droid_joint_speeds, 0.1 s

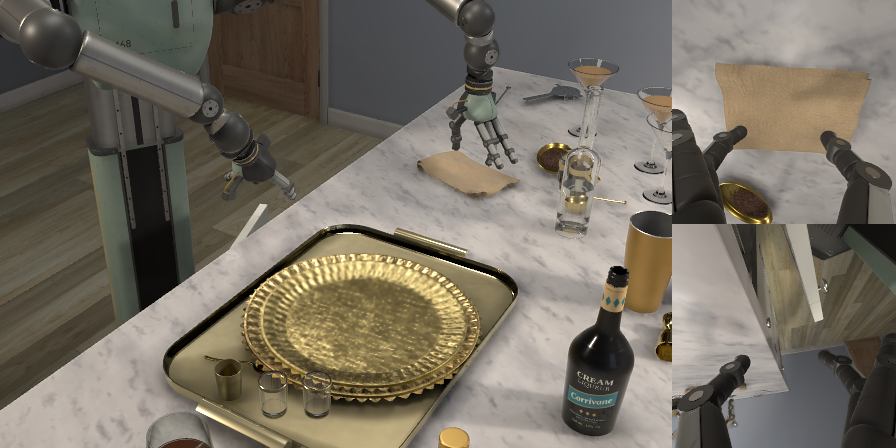R joints 99 4 -122 98 -23 24 -16, 371 172 54, -36 51 -78, -87 -49 9, 78, tips 0 -49 145, 23 103 129, 0 47 147, -23 102 129. L joints -47 106 26 78 -69 15 101, 440 642 66, 1 0 -100, -98 -18 -1, 85, tips 0 52 145, 23 -103 129, 0 -51 147, -23 -103 129. Torso joints 813. Camera 1801 -417 861, -77 40 -50, 46 89 0

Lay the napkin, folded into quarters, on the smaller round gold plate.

[0.00, 0.00, 0.00, -0.01, 0.00, 0.00, 0.00, 0.37, 0.000, 0.000, 0.000, 0.000, 0.000, 0.000, 0.000, 0.000, 0.000, 0.000, 0.000, 0.000, -0.19, 0.02, -0.01, -0.05, 0.19, 0.03, 0.02, 0.32, 0.000, 0.000, 0.000, 0.000, 0.000, 0.000, 0.000, 0.000, 0.000, 0.000, 0.000, 0.000, 0.000]
